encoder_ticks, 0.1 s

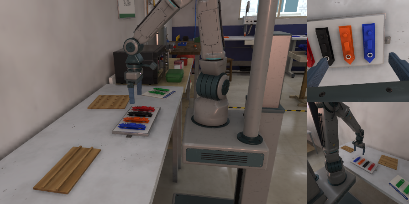R joints -59 4 -61 132 5 45 -4, 393 3 155, 2 0 -100, 2 100 0, 110. Torso joints 486. Base. Camera 127 945 499, 18 -92 -36, -98 -18 -3
1373,2096,1356,3550,2110,2561,2004,110,486,0,0,2048

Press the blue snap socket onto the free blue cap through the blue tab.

1361,2043,1351,3544,2044,2607,2055,110,486,0,0,2048
